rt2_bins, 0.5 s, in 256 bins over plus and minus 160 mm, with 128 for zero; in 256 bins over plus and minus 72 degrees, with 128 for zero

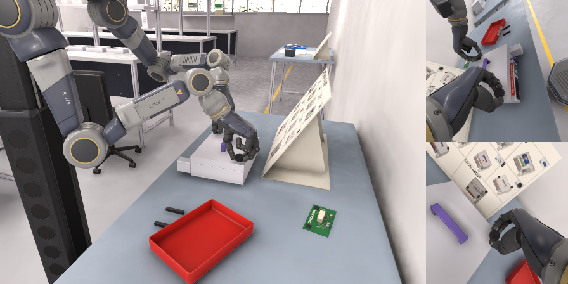R 528 -89 86, -1 0 -100, 100 6 -1, 18, tips 16 30 124, 24 62 125, 6 62 125, -10 40 60, -21 40 54. L 453 110 85, -1 0 -100, -17 99 0, 18, tips 13 -30 124, 24 -63 125, 7 -63 125, -10 -40 60, -21 -40 54. Base. Camera 501 -794 447, -6 91 -42, 100 7 1

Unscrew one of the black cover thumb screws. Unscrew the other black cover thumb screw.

0 128 128 128 128 128 232 248 128 128 128 128 128 128 128 128 128 128 128 127 128 129 127 128 128 128 128 128 232 247 129 128 128 128 128 128 128 128 128 128 127 126 127 127 125 128 128 128
